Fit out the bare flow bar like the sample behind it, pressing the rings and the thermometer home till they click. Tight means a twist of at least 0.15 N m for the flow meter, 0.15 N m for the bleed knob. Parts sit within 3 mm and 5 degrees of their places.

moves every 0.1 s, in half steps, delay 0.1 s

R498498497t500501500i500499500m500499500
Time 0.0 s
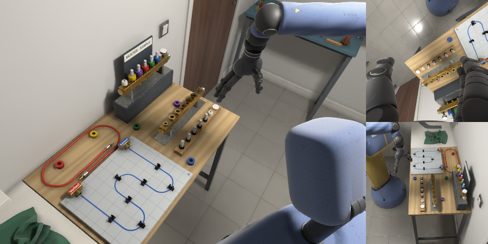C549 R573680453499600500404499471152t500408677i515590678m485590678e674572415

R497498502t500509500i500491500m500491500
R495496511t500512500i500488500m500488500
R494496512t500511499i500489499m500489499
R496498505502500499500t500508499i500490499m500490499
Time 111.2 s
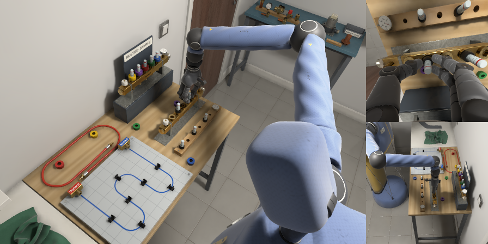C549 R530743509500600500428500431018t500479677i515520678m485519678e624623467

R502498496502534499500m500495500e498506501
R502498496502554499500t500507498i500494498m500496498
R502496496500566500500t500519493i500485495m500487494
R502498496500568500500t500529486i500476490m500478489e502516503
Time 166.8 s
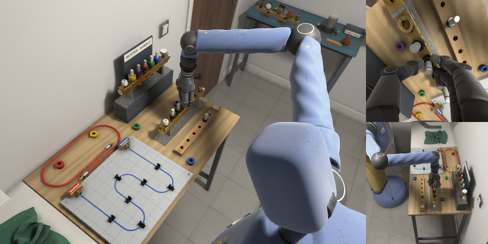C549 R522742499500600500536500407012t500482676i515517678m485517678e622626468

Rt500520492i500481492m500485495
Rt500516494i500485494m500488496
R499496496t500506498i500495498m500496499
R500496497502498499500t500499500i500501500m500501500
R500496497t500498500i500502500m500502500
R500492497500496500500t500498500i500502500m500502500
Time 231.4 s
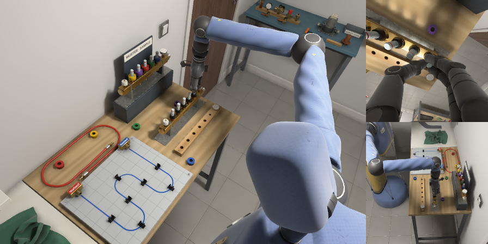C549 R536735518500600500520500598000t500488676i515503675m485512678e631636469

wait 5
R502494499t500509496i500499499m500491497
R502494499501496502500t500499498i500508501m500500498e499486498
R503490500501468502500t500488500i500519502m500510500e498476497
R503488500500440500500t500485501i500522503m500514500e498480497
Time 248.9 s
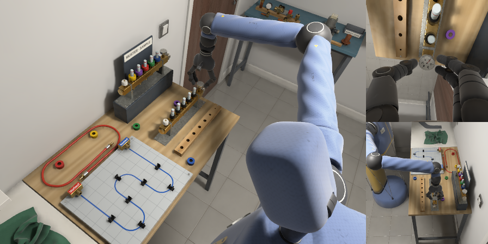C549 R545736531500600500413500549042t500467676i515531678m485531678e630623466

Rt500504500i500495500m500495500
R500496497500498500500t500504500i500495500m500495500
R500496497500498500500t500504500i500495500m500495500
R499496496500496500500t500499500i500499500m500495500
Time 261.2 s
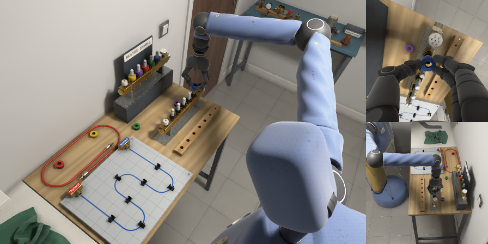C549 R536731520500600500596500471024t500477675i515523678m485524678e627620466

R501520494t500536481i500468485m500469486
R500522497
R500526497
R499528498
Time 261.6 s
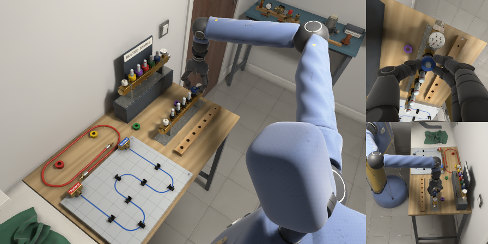C549 R536737519500600500596500471024t500477675i515523678m485524677e627623467

R499528496
R499528496
R499530496
R500524497
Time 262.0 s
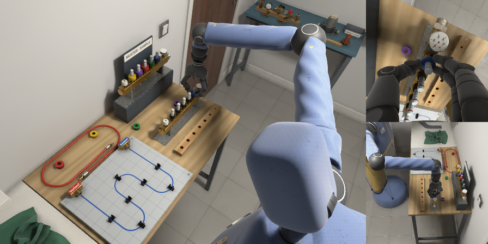C549 R536743519500600500596500471023t500477675i515522678m485524677e626626468

R500530497t500537480i500469487m500470488
R500532497
hold
hold
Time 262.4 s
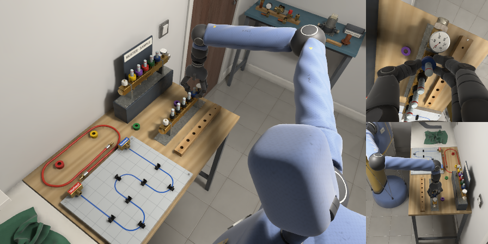C549 R536744519500600501596500471023t500478675i515523677m485524677e625627468

R502520496
R502512496
R502502496
R500492497e506496498
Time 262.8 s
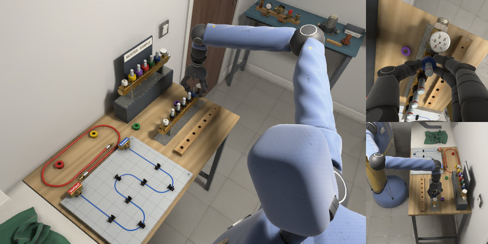C549 R536744520501600500596499471023t500478674i515524677m485525677e625627468

R499490496
R499492496
hold
hold
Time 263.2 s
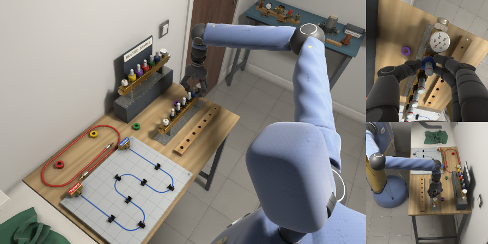C549 R536744520501600500596499471024t500478675i515524678m485525677e625626468

Rt500519493i500483495m500483495
R499494496t500501500i500499500m500500501
Rt500499500i500501500m500501500
R500492497t500498499i500502499m500503499
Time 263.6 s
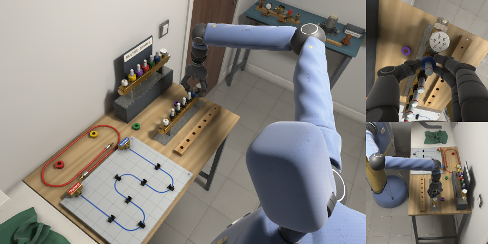C549 R536743519501600500596500471027t500476676i515525678m485526678e626626468

R500482497t500498499i500503499m500503499
R500470497t500493500i500507500m500507500
R499456496t500492501
R497446492t500493501m500504500
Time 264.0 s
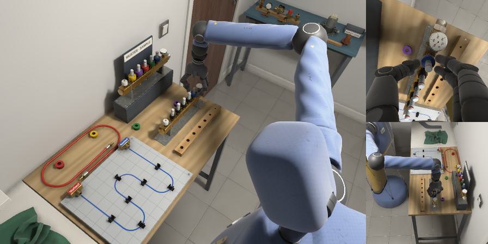C549 R536739520500600500596500471037t500471675i515530678m485531678e627625467

R486446478t500496501
R473452460500498500500
R460468438500494500500i500501500e482482499
R447486420500492500500e474486502
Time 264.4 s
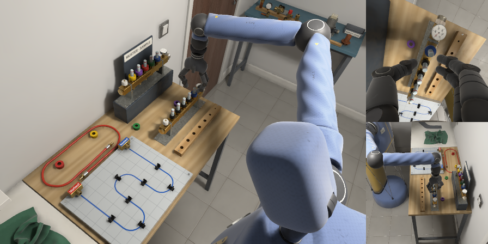C549 R532729514500600501596501472045t500466676i515533678m485533678e627620466

R437496407500490500500e466494505
R433498401499490498500e462496505
R432498396497490500500e454492504
R431496394498490501500
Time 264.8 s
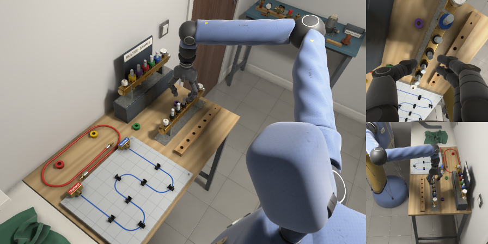C549 R518728494500600501598500479045t500466676i515533678m485533678e621617466

R431498394498490501500
R429500396498490501500
R427506400498490501500e431496503
R425514411498488501500e422500502
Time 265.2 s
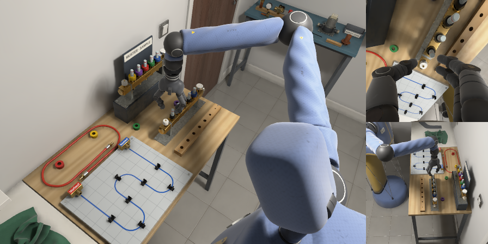C549 R505728474500600501599500485045t500466676i515533678m485533678e609615467

R413528459497488500500e408512503
R402542512498490501500e400522501
R398544544498490501500
R406544554500490500500
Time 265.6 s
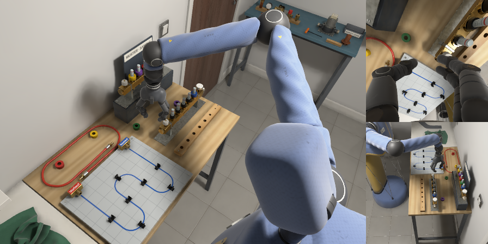C549 R483736466501600500600499495045t500466676i515533678m485533678e588616467

R419550552501490502500
R435558543502492503500
R454564528502492503500
R470566520502494503500
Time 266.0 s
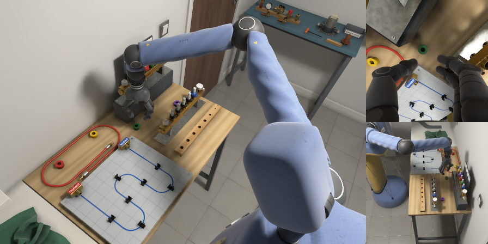C549 R466748476501600499600499502045t500466676i515533678m485533678e569623466

R484560512e471540501
R495552506501498502500
R498540501
R500530500
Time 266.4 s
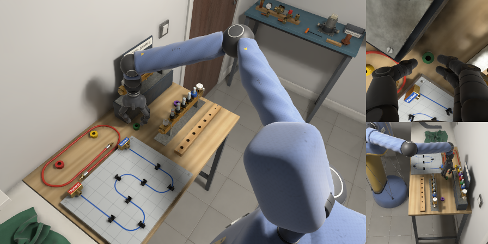C549 R463762479500600499600500505045t500466676i515533678m485533678e562631466

R502514499
hold
hold
hold
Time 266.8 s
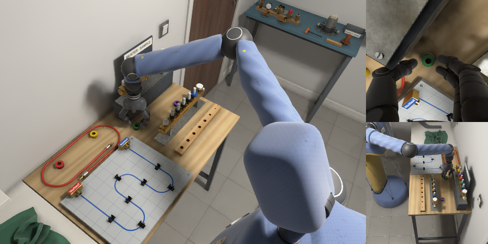C549 R463765479500600499600500505045t500466676i515533678m485533678e562634466

hold
R500510497
R502522496
R502524496
R500516497
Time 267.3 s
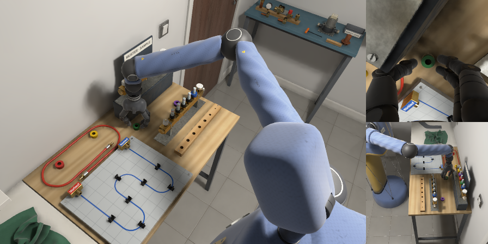C549 R463767479500600499600500504045t500466676i515533678m485533678e561635466

R500508497
hold
hold
R500496497
hold
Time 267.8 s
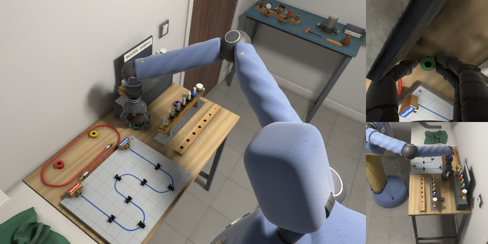C549 R463770479500600500600500504045t500466676i515533678m485533678e561637467

Rt500505500i500495500m500496500
R500496497502502499500
Rm500496500
Rt500504500i500495500m500496500
R500498497501498502500t500504500m500496500
